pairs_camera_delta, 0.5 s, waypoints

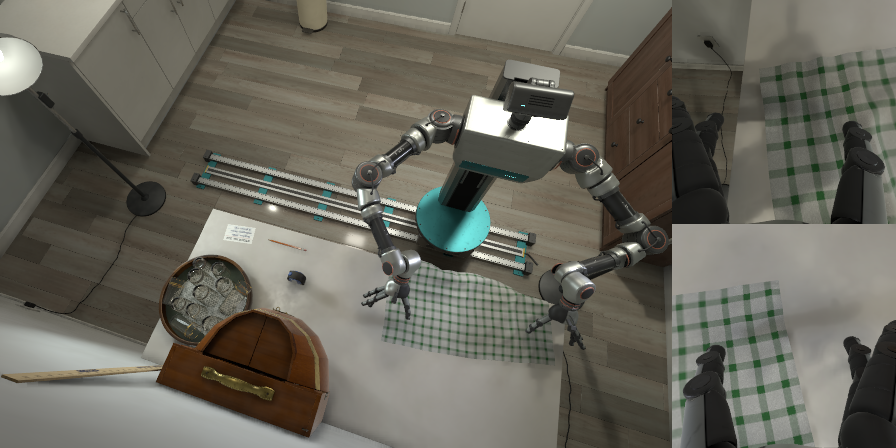R 205 330 1430, -21 84 50, -95 -29 10, 126, tips 0 -76 145, 23 101 131, 0 73 147, -23 102 129. L 794 414 1375, -13 87 48, -95 -25 20, 126, tips 0 76 145, 23 -101 131, 0 -74 146, -23 -103 129. Base. Camera 2272, -3 -40 -92

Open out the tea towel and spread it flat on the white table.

R: position x=+1 y=+10 z=+22 rotation rx=+0.1 ry=-0.1 rz=-0.1 thumb thumb_x=+0 thumb_y=+0 thumb_z=+0 index index_x=+0 index_y=+2 index_z=-2 middle middle_x=+0 middle_y=+0 middle_z=+0 ring ring_x=+0 ring_y=+1 ring_z=-1 | L: position x=+1 y=+9 z=+22 rotation rx=+0.1 ry=+0.0 rz=+0.0 thumb thumb_x=+0 thumb_y=-1 thumb_z=+0 index index_x=+0 index_y=-2 index_z=-1 middle middle_x=+0 middle_y=-1 middle_z=+0 ring ring_x=+0 ring_y=+0 ring_z=+0 | base forward=+0 left=+0 turn_left=+0.0
